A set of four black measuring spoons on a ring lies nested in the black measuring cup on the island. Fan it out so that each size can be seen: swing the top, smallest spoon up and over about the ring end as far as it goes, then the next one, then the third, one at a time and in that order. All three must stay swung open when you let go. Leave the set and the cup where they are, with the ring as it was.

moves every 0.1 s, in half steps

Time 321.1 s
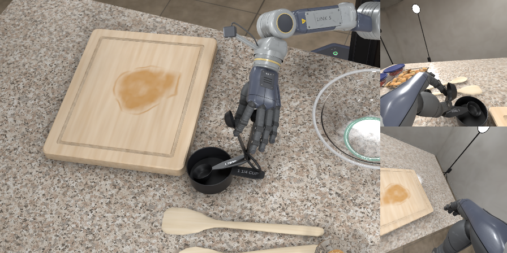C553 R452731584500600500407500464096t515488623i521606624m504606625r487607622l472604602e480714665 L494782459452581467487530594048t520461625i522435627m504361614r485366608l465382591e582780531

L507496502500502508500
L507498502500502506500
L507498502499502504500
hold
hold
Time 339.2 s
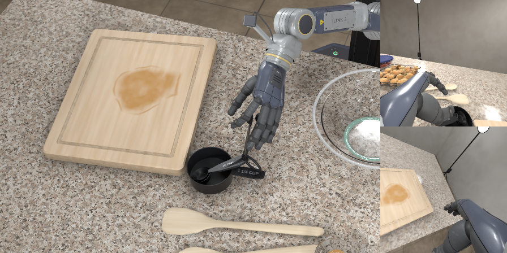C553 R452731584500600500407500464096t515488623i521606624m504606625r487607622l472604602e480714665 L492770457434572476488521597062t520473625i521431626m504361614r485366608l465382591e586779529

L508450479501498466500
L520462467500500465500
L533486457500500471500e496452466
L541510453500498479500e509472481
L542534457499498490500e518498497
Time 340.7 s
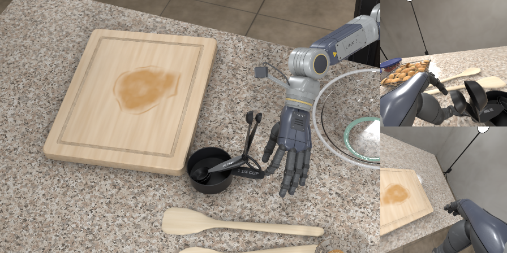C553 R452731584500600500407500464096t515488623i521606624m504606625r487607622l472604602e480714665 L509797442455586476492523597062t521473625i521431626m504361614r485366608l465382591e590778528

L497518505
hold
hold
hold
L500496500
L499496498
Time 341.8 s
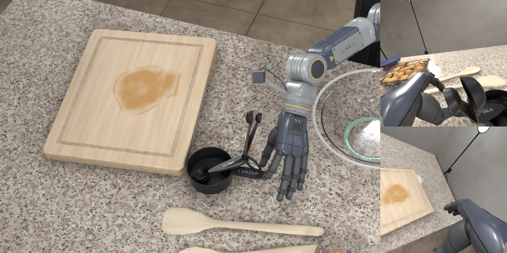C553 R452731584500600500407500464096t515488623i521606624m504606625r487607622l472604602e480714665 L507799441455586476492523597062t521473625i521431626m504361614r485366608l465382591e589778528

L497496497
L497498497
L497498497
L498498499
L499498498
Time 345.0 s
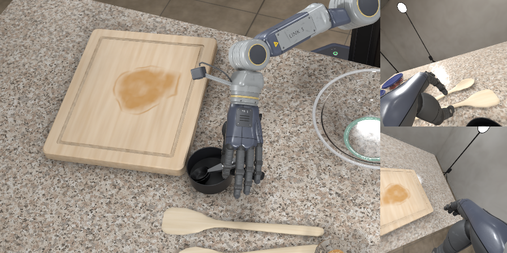C553 R452731584500600500407500464096t515488623i521606624m504606625r487607622l472604602e480714665 L484783435477593472496528596062t521473625i521431626m504361614r485366608l465382591e562754518

L451522547498498486500
L465532552499498488500
L481538549
L492540544e496520509
L501540533500500500500
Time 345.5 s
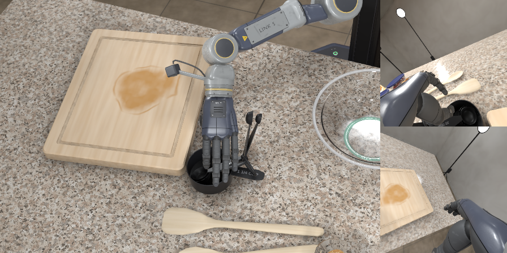C553 R452731584500600500407500464096t515488623i521606624m504606625r487607622l472604602e480714665 L476792447486594470497530595062t521473625i521431626m504361614r485366608l465382591e554756523

L507538523
L511534516
L511530509
L509522504
L507514502
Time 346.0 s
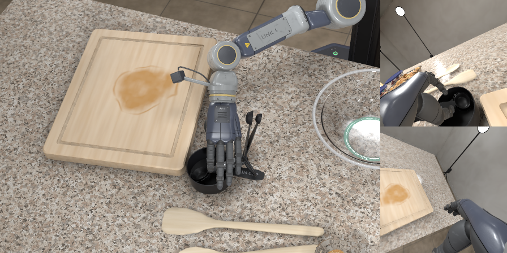C553 R452731584500600500407500464096t515488623i521606624m504606625r487607622l472604602e480714665 L477801450486595470497529596062t521473625i521431626m504361614r485366608l465382591e557761524

L504506501
hold
hold
L503496503
hold
L503498503
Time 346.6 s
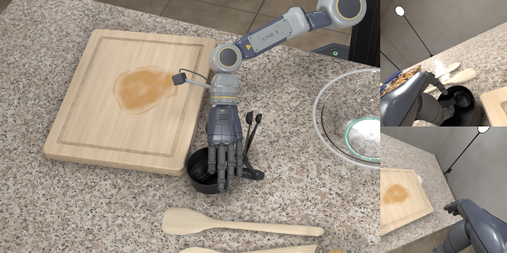C553 R452731584500600500407500464096t515488623i521606624m504606625r487607622l472604602e480714665 L478803450486595470497529596062t521473625i521431626m504361614r485366608l465382591e557761524

L502504501
L502508501
L502510501498500499500
L500510500
L500510500
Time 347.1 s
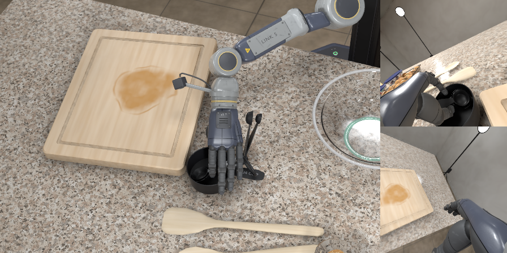C553 R452731584500600500407500464096t515488623i521606624m504606625r487607622l472604602e480714665 L478806449487594470497530595062t521473625i521431626m504361614r485366608l465382591e556761525

L502506501
L503502503
hold
hold
Lt500497500i500505500
hold
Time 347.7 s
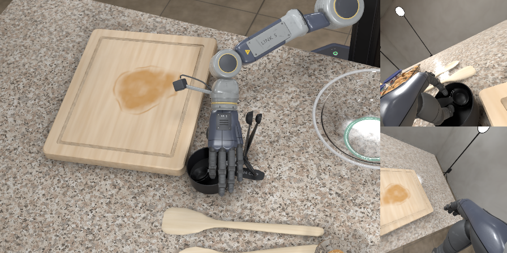C553 R452731584500600500407500464096t515488623i521606624m504606625r487607622l472604602e480714665 L478807449487594470497530595061t521473625i521432626m504361614r485366608l465382591e556762525

Li500505500
Li500503500
hold
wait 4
Lt499498500i500504500
hold
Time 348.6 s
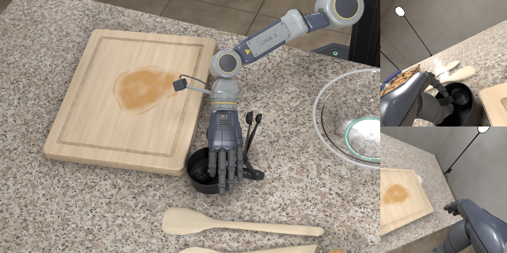C553 R452731584500600500407500464096t515488623i521606624m504606625r487607622l472604602e480714665 L478807449487594470497530595054t520469625i521440626m504361614r485366608l465382591e556762525

Li500504500
Lt500498500i500504500
Lt500497500i500504500
Li500505499
Li500506498
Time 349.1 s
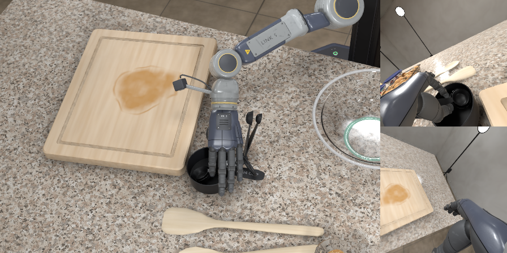C553 R452731584500600500407500464096t515488623i521606624m504606625r487607622l472604602e480714665 L478807449487594470497530595053t520469625i521441627m504361614r485366608l465382591e556762525

hold
hold
L499494504
L499490504499500498500
L498486507499500496500
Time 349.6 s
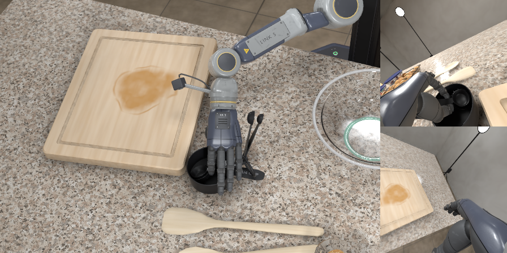C553 R452731584500600500407500464096t515488623i521606624m504606625r487607622l472604602e480714665 L478806449488594469497530595053t520470626i522443626m504361614r485366608l465382591e555761525

L498484507499498496500
L496480509499498496500
L496478509498498494500
L499478511498498494500
L500482508498500494500
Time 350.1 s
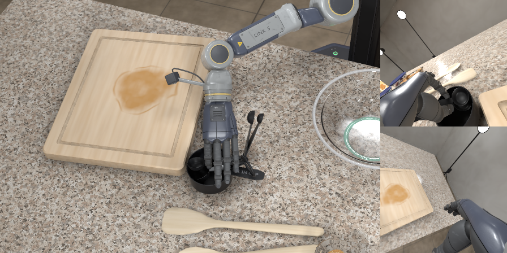C553 R452731584500600500407500464096t515488623i521606624m504606625r487607622l472604602e480714665 L477801451493595468497532595053t520470626i522443626m504361614r485366608l465382591e553759526

L500486506501500496500
L500488506
hold
hold
hold
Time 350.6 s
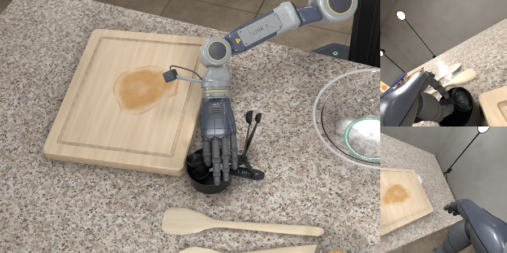C553 R452731584500600500407500464096t515488623i521606624m504606625r487607622l472604602e480714665 L476800451494595469498531595053t520470626i522443626m504361614r485366608l465382591e552758526

L504492505499500498500
L504488507
L502484508499498498500
L504482507
L505478509501498496500
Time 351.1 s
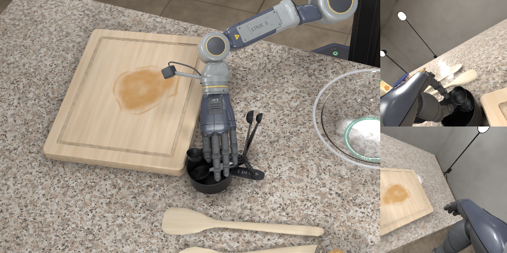C553 R452731584500600500407500464096t515488623i521606624m504606625r487607622l472604602e480714665 L477797452496595469497531595053t520470626i522443626m504361614r485366608l465382591e552757525

L507476508
L507476508501498498500
L510478507501498498500
L510480507501498498500
L510482505501498498500
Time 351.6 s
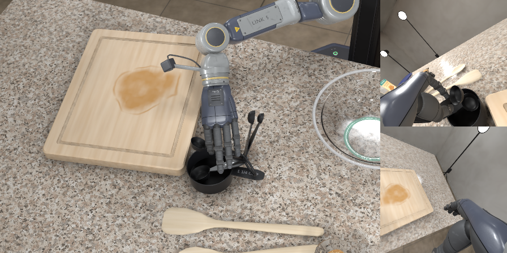C553 R452731584500600500407500464096t515488623i521606624m504606625r487607622l472604602e480714665 L479791454499595470496530595053t520470626i522443626m504361614r485366608l465382591e552756524

L506486507501498498500
L506490507
L504492505499500498500
hold
hold
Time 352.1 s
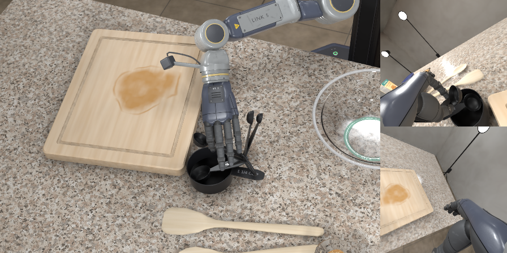C553 R452731584500600500407500464096t515488623i521606624m504606625r487607622l472604602e480714665 L480790454501596470496530595053t520470626i522443626m504361614r485366608l465382591e552756524

hold
L503496503499500502500
L506492505499502504500e510498493
L510488505499502504500
L512486507499502504500
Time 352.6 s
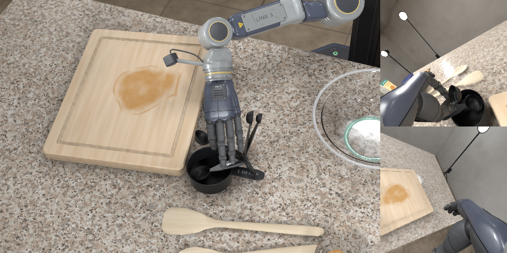C553 R452731584500600500407500464096t515488623i521606624m504606625r487607622l472604602e480713665 L480789454499595470496530595053t520470626i522443626m504361614r485366608l465382591e555756523

L512486507500502506500
L512486505500502506500
L510488507500502506500
L512490507500502506500
L510490505
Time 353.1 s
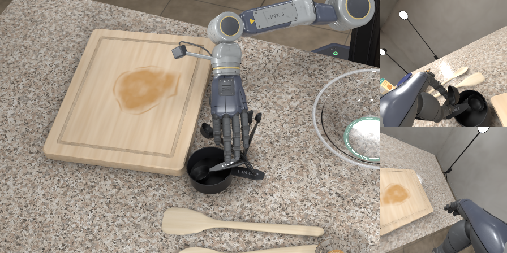C553 R452731584500600500407500464096t515488623i521606624m504606625r487607622l472604602e480714665 L483786456492595470496530595053t520470626i522443626m504361614r485366608l465382591e561759521

L507492504501502502500
L505496503
hold
hold
hold
L506496505500500506500
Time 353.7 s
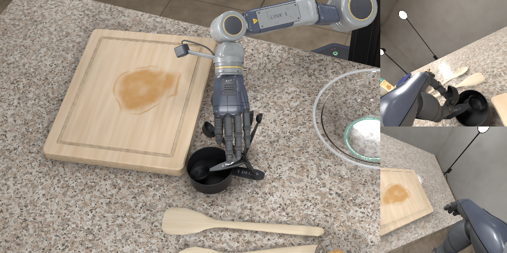C553 R452731584500600500407500464096t515488623i521606624m504606625r487607622l472604602e480714665 L484785456492595470497530595053t520470626i522443626m504361614r485366608l465382591e562760521

L509494504499502511500
L514492504500504515500
L514490506501506516500
L516492506499506519500
L516492504499506519500
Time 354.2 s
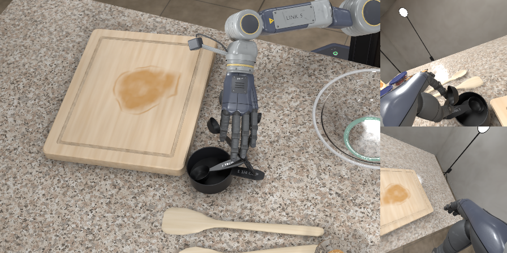C553 R452731584500600500407500464096t515488623i521606624m504606625r487607622l472604602e480714665 L486784456477593471497529596053t520470626i522443626m504361614r485366608l465382591e570765521

L518492503499506519500
L518494503499506519500
L516496504501504518500
L514496504501504516500
L511496503499504513500
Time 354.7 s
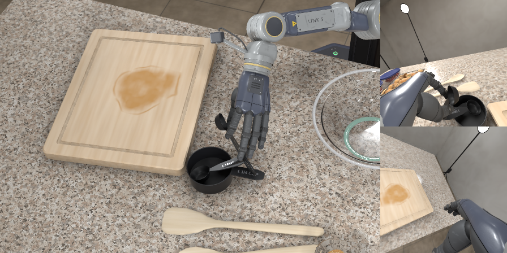C553 R452731584500600500407500464096t515488623i521606624m504606625r487607622l472604602e480714665 L489783457460587472496529596053t520470626i522443626m504361614r485366608l465382591e579772524

L511496503500504508500
L507496502499502504500
hold
hold
hold
hold
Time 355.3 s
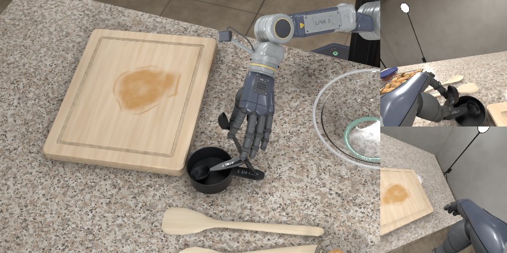C553 R452731584500600500407500464096t515488623i521606624m504606625r487607622l472604602e480714665 L491782457456586473497529596053t520470626i522443626m504361614r485366608l465382591e581774525

L503498503500502506500
L507498504499504513500e518508503
L511498503500504515500
L511498501501504516500
L509498502501504516500
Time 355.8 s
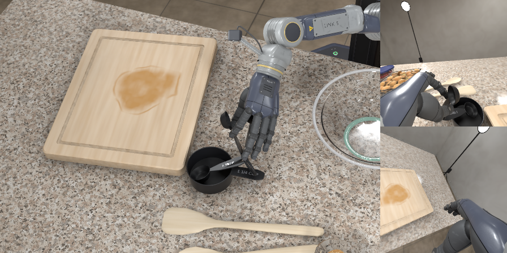C553 R452731584500600500407500464096t515488623i521606624m504606625r487607622l472604602e480714665 L492782457447581474497528596053t520470626i522443626m504361614r485366608l465382591e586777527

L509500504500506515500
L509500504500506515500
L509498502501504516500
L511498501501504516500
L509500504500504515500
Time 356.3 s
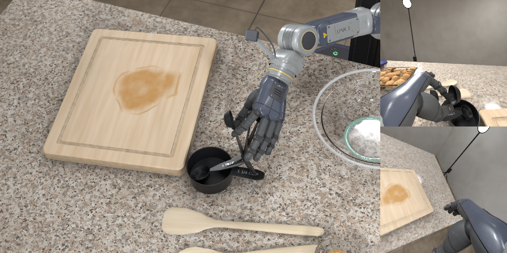C553 R452731584500600500407500464096t515488623i521606624m504606625r487607622l472604602e480714665 L493782457434572478497527596053t520470626i522443626m504361614r485366608l465382591e590781531

L509500502500504515500
L507500502499504513500
L507498502
hold
hold
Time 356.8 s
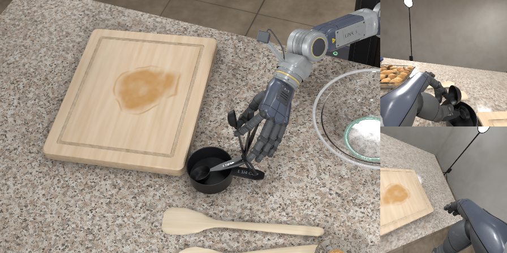C553 R452731584500600500407500464096t515488623i521606624m504606625r487607622l472604602e480714665 L494782457428566479497527596053t520470626i522443626m504361614r485366608l465382591e593783534

hold
hold
hold
L502496501501502504500
L504496501502502506500
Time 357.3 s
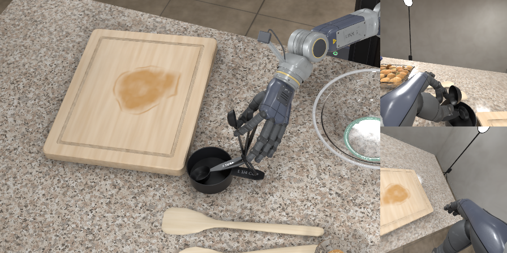C553 R452731584500600500407500464096t515488623i521606624m504606625r487607622l472604602e480714665 L494782457427565480498527596053t520470626i522443626m504361614r485366608l465382591e593783534

L505498503500502508500
L505498503500504508500
L506496500500504508500
L506496500501504510500
L507500502501504510500
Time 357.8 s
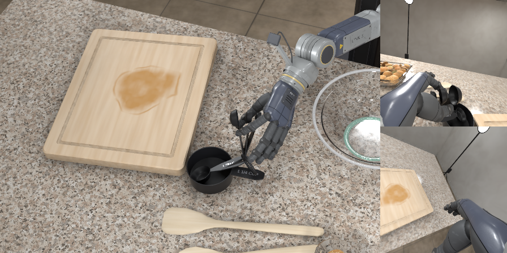C553 R452731584500600500407500464096t515488623i521606624m504606625r487607622l472604602e480714665 L495782456421559483498526597053t520470626i522443626m504361614r485366608l465382591e595784536

L507500504501504510500
L507498504501502510500
L507498502500502508500
L507498502500502506500
L506498500499502504500
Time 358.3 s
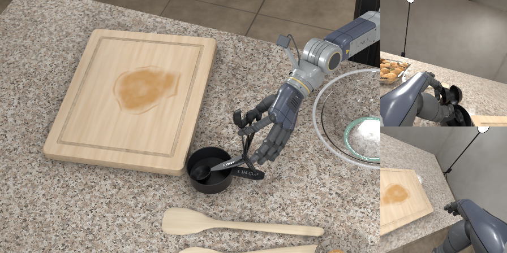C553 R452731584500600500407500464096t515488623i521606624m504606625r487607622l472604602e480714665 L497782456416553485499525597053t520470626i522443626m504361614r485366608l465382591e598786537

hold
hold
L501498504501500502500
hold
hold
L503498503
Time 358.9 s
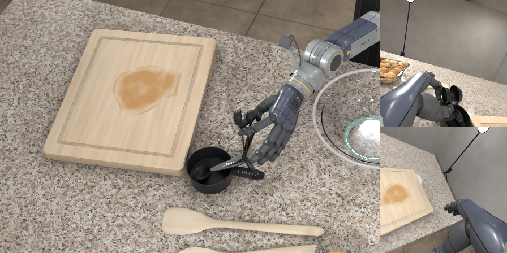C553 R452731584500600500407500464096t515488623i521606624m504606625r487607622l472604602e480714665 L497782456416552486499525597053t520470626i522443626m504361614r485366608l465382591e598786537

L505498503499502502500
L505498503499502504500
L506498500499502504500
L505500503499502504500
L505498503499500504500
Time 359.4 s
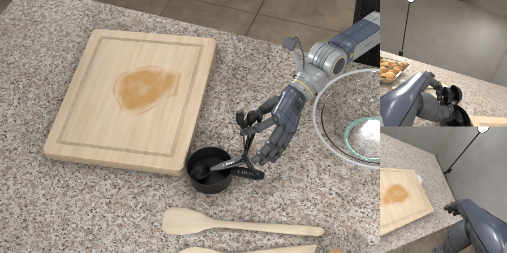C553 R452731584500600500407500464096t515488623i521606624m504606625r487607622l472604602e480714665 L498782456414549487500525597053t520470626i522443626m504361614r485366608l465382591e600786538

L501498504501500504500
hold
L501498502499500502500
L501498502
L499498502499502502500
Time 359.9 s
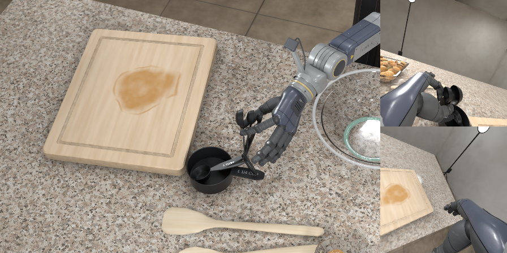C553 R452731584500600500407500464096t515488623i521606624m504606625r487607622l472604602e480714665 L498782456413547487499525597053t520470626i522443626m504361614r485366608l465382591e600786538

L499498504
hold
L501498504
L501498502
hold
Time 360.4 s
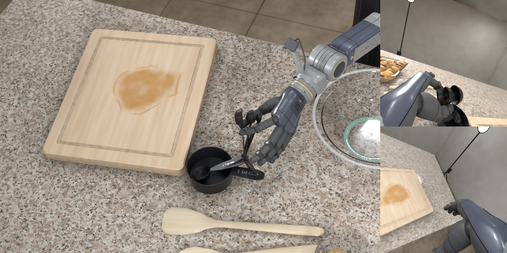C553 R452731584500600500407500464096t515488623i521606624m504606625r487607622l472604602e480714665 L497782456412546487500526597053t520470626i522443626m504361614r485366608l465382591e600786538

L501498502499500502500
hold
L501498504500500500500
hold
hold
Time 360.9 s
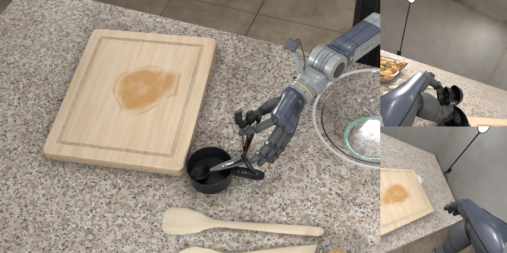C553 R452731584500600500407500464096t515488623i521606624m504606625r487607622l472604602e480714665 L497783456412546487500526597053t520470626i522443626m504361614r485366608l465382591e600786538

L503498503
L505498503501500502500
L505498503499502504500
L502498501499502504500
L502498501
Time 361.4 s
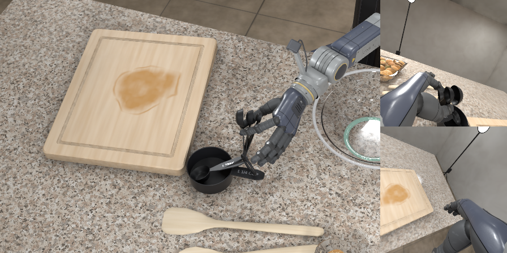C553 R452731584500600500407500464096t515488623i521606624m504606625r487607622l472604602e480714665 L498783456411544488500526597053t520470626i522443626m504361614r485366608l465382591e601786538

L501498502501500502500
hold
hold
L499496504499500502500
hold
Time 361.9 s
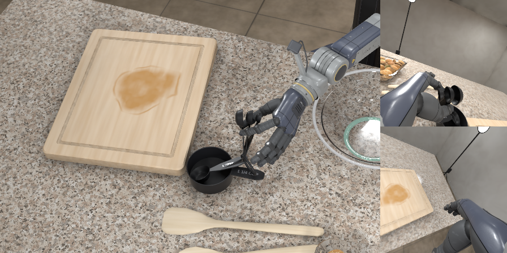C553 R452731584500600500407500464096t515488623i521606624m504606625r487607622l472604602e480714665 L497782456410542488499526597053t520470626i522443626m504361614r485366608l465382591e601786538

hold
hold
L501498502
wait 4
L501498502
hold
hold
L501498504
hold
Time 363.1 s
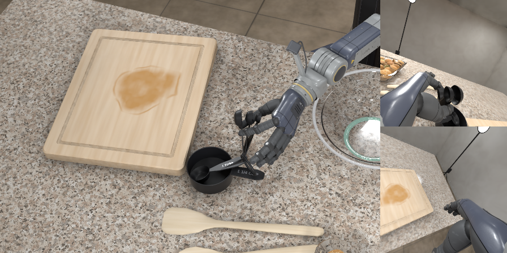C553 R452731584500600500407500464096t515488623i521606624m504606625r487607622l472604602e480714665 L497783456410542488499526597053t520470626i522443626m504361614r485366608l465382591e601786538

Lt500508499i500496500
Lt501508499
Lt502508499i499496500
Lt500506500i500496500
Lt499500500i500496500
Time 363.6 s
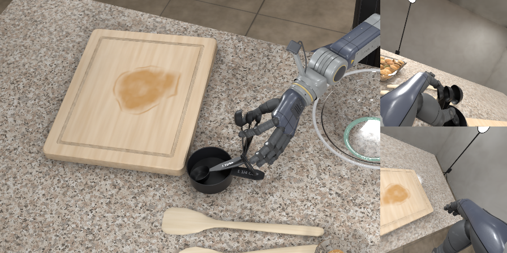C553 R452731584500600500407500464096t515488623i521606624m504606625r487607622l472604602e480714665 L497783456410542488499526597064t521479625i521439626m504361614r485366608l465382591e601786538

Lt499497500i500496500
Lt500496500
Lt500497500
hold
hold
Lt501517500i499496500
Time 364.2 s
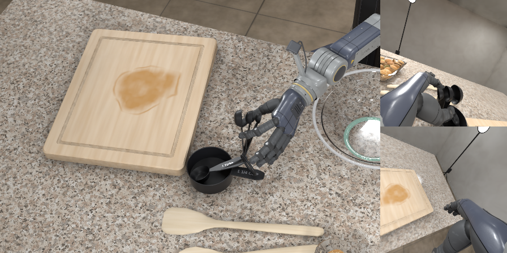C553 R452731584500600500407500464096t515488623i521606624m504606625r487607622l472604602e480714665 L497783456410542488499526597063t520476625i521434626m504361614r485366608l465382591e601786538

Lt502520500i499491501
Lt501518500i499491501
Lt500510500i500491501
Lt500508500i500491501
Lt500507500i500491501
